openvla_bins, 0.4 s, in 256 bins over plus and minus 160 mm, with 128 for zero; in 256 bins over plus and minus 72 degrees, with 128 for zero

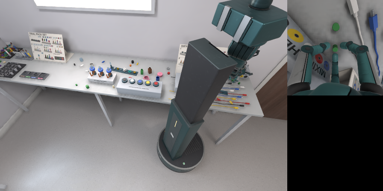R 856 -152 1314, 3 62 78, -94 29 -19, 32, tips 0 -24 153, 21 12 152, -21 12 152. Base. Camera 986, -3 -62 -79

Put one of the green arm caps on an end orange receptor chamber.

128 129 128 128 128 128 56 128 128 128 128 128 128 128 128 128 128 128 128
